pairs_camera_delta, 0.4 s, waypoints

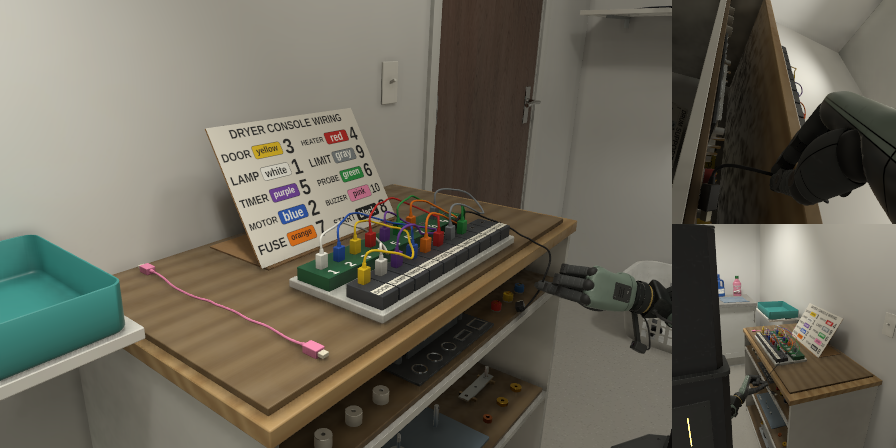R 434 128 1141, -78 -13 62, -58 -23 -78, 0, tips 18 49 149, 23 61 150, 8 53 77, -13 50 68. Base. Camera 1267, 0 -95 -32

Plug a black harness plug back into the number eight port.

position x=+22 y=+2 z=-12 rotation rx=+0.0 ry=+0.0 rz=+0.1 grip=+1 thumb thumb_x=+6 thumb_y=+36 thumb_z=-17 index index_x=+7 index_y=-35 index_z=-19 middle middle_x=+0 middle_y=+0 middle_z=-1 ring ring_x=+0 ring_y=+2 ring_z=-1 | base forward=+0 left=+0 turn_left=+0.0
